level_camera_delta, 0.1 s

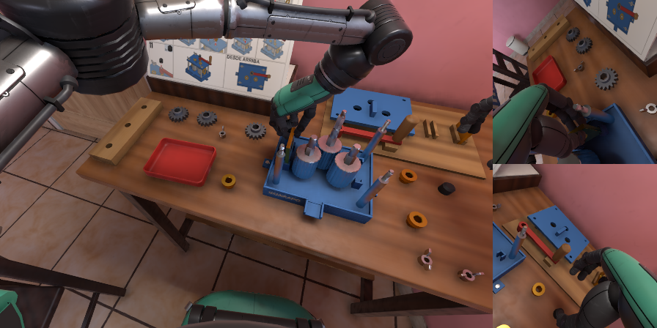R 378 273 232, -1 100 1, 7 -1 100, 59, tips 15 10 125, 24 84 126, 6 84 126, -10 41 66, -22 39 60. L 91 338 326, 9 99 -9, 95 -12 -29, 3, tips 15 -37 124, 24 -55 125, 5 -55 125, -10 -43 56, -22 -42 50. Base. Head 6 46. Camera 1265, -1 81 58, 100 2 0

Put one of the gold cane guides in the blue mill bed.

R500500500500500500499t500500500i500500500m500500500r500500500l500500500 L500499500500500500497t502484494i497508497m500509496r500501500l500500500 B500500500
